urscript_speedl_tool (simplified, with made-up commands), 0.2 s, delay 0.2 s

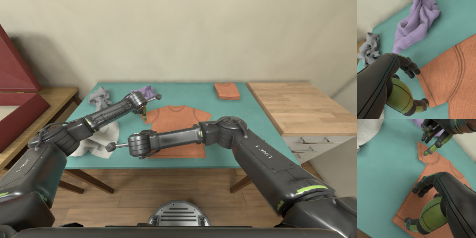R -150 523 289, 0 100 -1, -15 1 99, 53, tips 15 13 124, 24 81 126, 6 81 125, -10 40 66, -22 39 60. L -214 526 502, -1 100 0, 48 0 -88, 53, tips 15 -13 124, 23 -81 125, 6 -81 125, -10 -40 66, -21 -39 59. Base. Head 0 48. Camera 1370, 0 74 67, 100 0 0

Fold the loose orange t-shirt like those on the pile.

right: speedl(in_tool([-0.007, 0.017, 0.047, 0.02, -0.01, 0.16]), a=5)
right: rq_move(115)
right: set_thumb([0.000, 0.000, 0.000])
right: set_index([0.000, 0.000, 0.000])
right: set_middle([0.000, 0.000, 0.000])
right: set_ring([0.000, 0.000, 0.000])
right: set_little([0.000, 0.000, 0.000])
left: speedl(in_tool([0.005, -0.029, 0.047, -0.01, 0.00, -0.08]), a=5)
left: rq_move(114)
left: set_thumb([0.000, 0.000, 0.000])
left: set_index([0.000, 0.000, 0.000])
left: set_middle([0.000, 0.000, 0.000])
left: set_ring([0.000, 0.000, 0.000])
left: set_little([0.000, 0.000, 0.000])
set_base([0.000, 0.000, 0.00])
set_head([0.00, 0.00])
